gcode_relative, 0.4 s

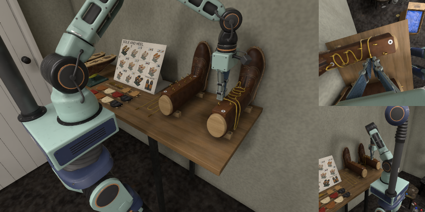R 475 -304 159, 1 0 -100, -100 0 -1, 6. Base. Camera -147 -558 534, 60 59 -54, 66 -75 -8

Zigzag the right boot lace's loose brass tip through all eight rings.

G91 G1 X-0.8 Y26.2 Z9.4 A0.3 B0.1 C2.0 S0.0
